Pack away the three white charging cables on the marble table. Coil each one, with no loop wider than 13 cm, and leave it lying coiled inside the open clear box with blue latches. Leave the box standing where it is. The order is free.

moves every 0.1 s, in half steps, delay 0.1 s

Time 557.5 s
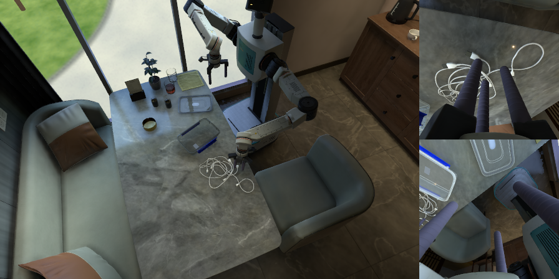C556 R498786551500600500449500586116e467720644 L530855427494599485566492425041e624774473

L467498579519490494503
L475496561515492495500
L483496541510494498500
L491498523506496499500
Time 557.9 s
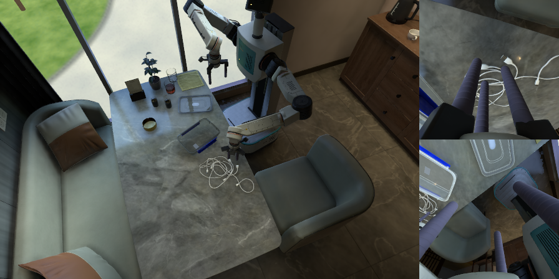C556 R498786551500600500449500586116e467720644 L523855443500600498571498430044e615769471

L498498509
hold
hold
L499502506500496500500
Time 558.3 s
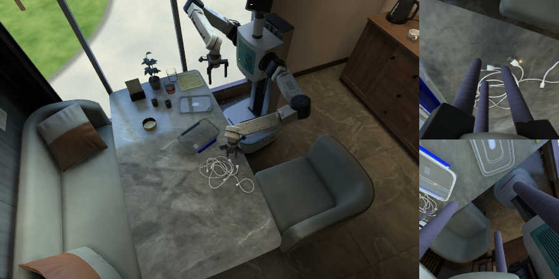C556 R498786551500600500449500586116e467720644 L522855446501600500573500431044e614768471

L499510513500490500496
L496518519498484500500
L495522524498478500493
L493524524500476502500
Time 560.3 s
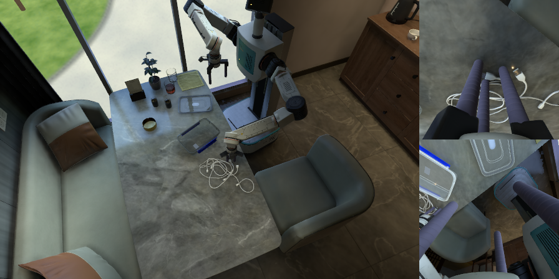C556 R498786551500600500449500586116e467720644 L520867444500600500587500451037e609770470

hold
L503502497500500500489
L503502497500500500483
L503502497
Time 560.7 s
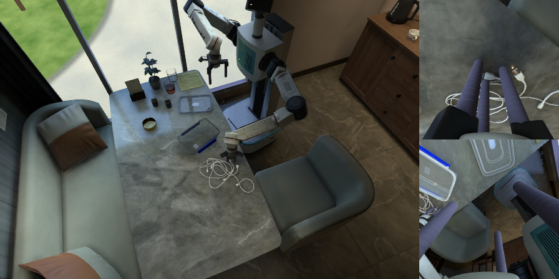C556 R498786551500600500449500586116e467720644 L520867444500600501587500451037e609770470

L505502497498502498500
L509502502498514500500
L513502505500526500497
L518502508500532500500
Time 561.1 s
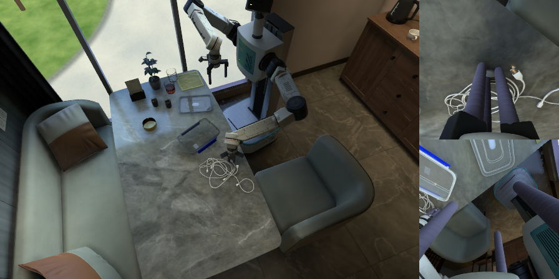C556 R498786551500600500449500586116e467720644 L521867443500600500585500447021e610770470

L519506510500534498500
L519504510500536498500
L521504512502536498500
L519506510502530498500
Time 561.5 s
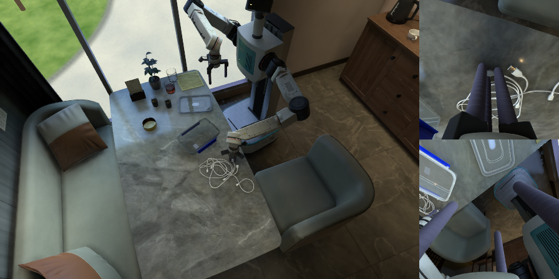C556 R498786551500600500449500586116e467720644 L523867444499600499569500428018e614771471

L512506508
hold
hold
L500498502500500500500
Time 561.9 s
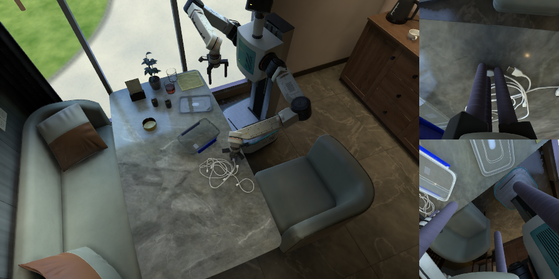C556 R498786551500600500449500586116e467720644 L525867444499600499559500419018e616772471

hold
L500498502500500500503
hold
hold
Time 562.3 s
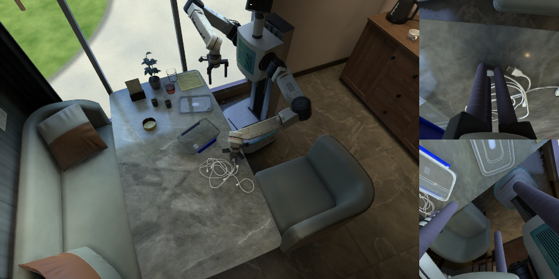C556 R498786551500600500449500586116e467720644 L525867444499600499559500419018e616772471

hold
L510500506500512498500
L517504511500522498500
L519504510500530498500
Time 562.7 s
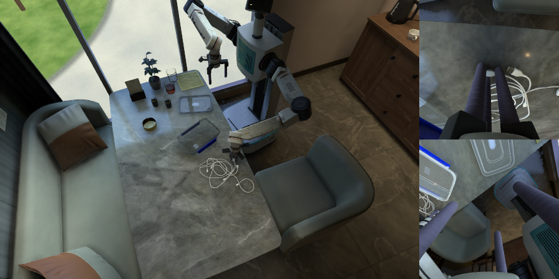C556 R498786551500600500449500586116e467720644 L526867444499600499556500417021e616772471

L519504510502534498497
L518504508502536498500
L518504508500536498500
L520506508500536498500
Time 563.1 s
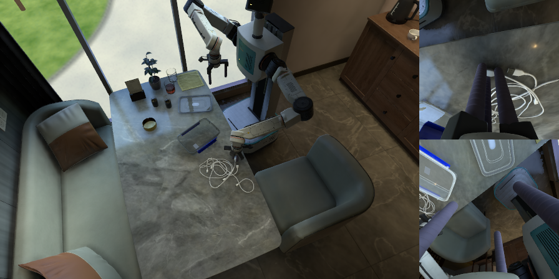C556 R498786551500600500449500586116e467720644 L529867446500600500534500406018e619774472

L522506507502536498500
L521506503502536498500
L521506501500536498500
L522506497500536498500
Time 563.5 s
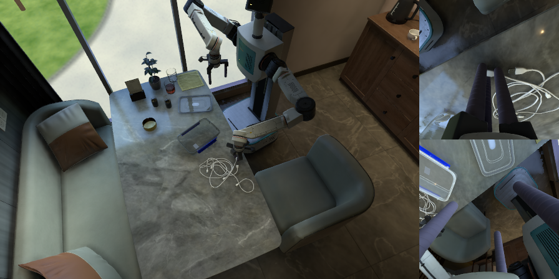C556 R498786551500600500449500586116e467720644 L532867446499600500508500400018e623775473

L522506497500536498500
L521506495500536498500
L521506495500536498500
L521506495500536498500
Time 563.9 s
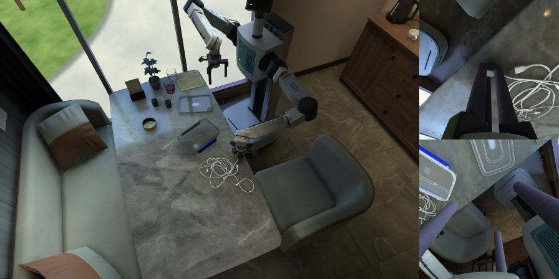C556 R498786551500600500449500586116e467720644 L535867445499600499481499402018e627777474

L521506495499536496500
L521506495499536496500
L521506495500536498500
L521506495500534498500
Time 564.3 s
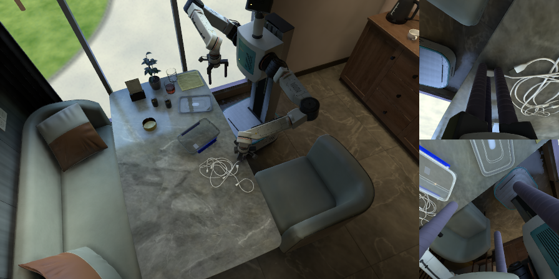C556 R498786551500600500449500586116e467720644 L538867444499600500455499411018e629779475

L523506495499532496500
L525508494499524496500
L525508494500516498500
L520508496
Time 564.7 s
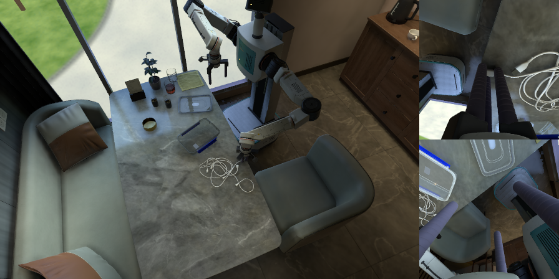C556 R498786551500600500449500586116e467720644 L541867443499600500436499423018e632780476

hold
hold
hold
L515506503
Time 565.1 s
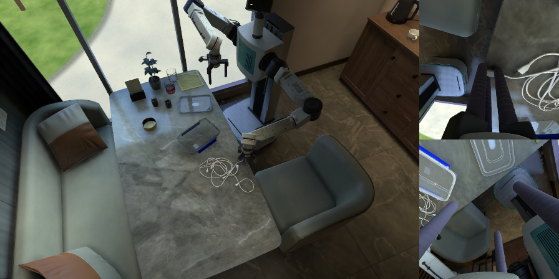C556 R498786551500600500449500586116e467720644 L543867442499600500434499425018e633781477

L524506505
L528506508
L529506510
L527504510
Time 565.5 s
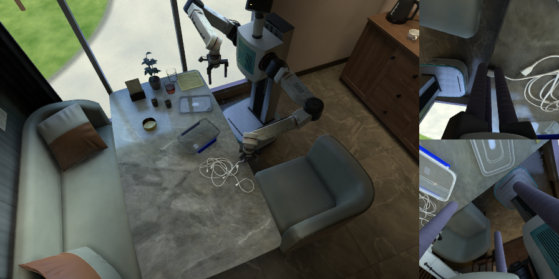C556 R498786551500600500449500586116e467720644 L546867442499600500434499425019e637783478

L523502511500500498504
L514498507
L503490503500500498508
L499482504
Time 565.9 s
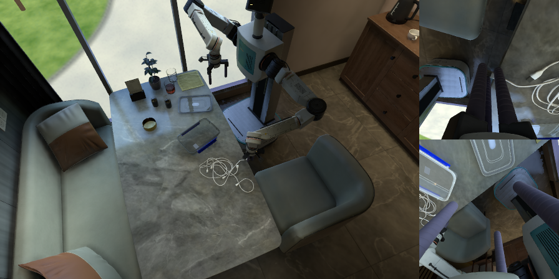C556 R498786550500600500449500586116e467720644 L551867444499600500434499425022e641786481

L501480504
L502486502500496500500
L502494502500490500500
L503496503500484500500
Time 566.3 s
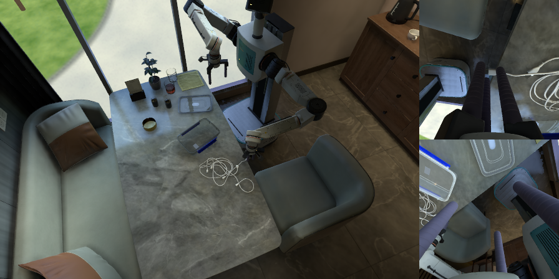C556 R498786551500600500449500586116e467720644 L550864444500600500435500424026e641786481

L503496503500478500504
L505496503500472500500
L505496503500468500506
L505496503500468500500
